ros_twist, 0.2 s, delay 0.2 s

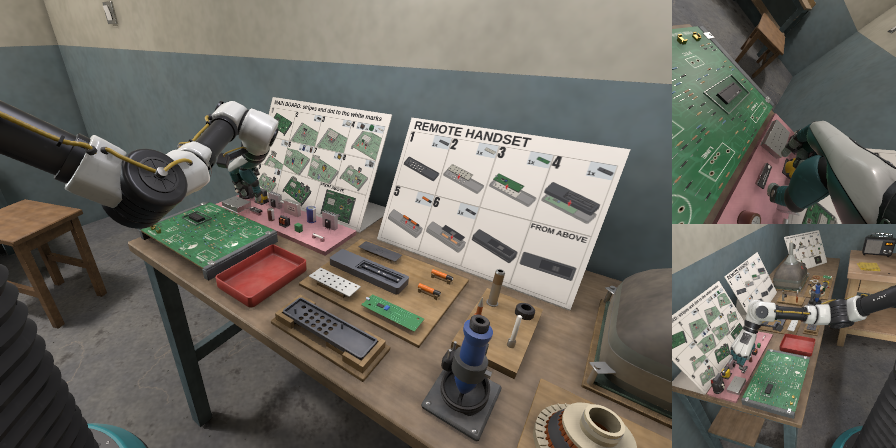R 532 -462 73, 18 -14 -97, 62 79 0, 26, tips 15 19 124, 15 75 125, 6 44 74, -10 40 66, -21 39 60. Base. Camera -355 -707 465, 88 2 -48, 2 -100 0

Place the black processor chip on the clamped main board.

twist: {linear: {x: -0.004, y: 0.000, z: 0.002}, angular: {x: 0.00, y: 0.00, z: 0.00}}
gripper: {position: 0.027}
thumb: {thumb_x: 0.000, thumb_y: 0.000, thumb_z: 0.000}
index: {index_x: 0.000, index_y: 0.000, index_z: 0.000}
middle: {middle_x: 0.000, middle_y: 0.000, middle_z: 0.000}
ring: {ring_x: 0.000, ring_y: 0.000, ring_z: 0.000}
little: {little_x: 0.000, little_y: 0.000, little_z: 0.000}
cmd_vel: {linear: {x: 0.000, y: 0.000}, angular: {z: 0.00}}
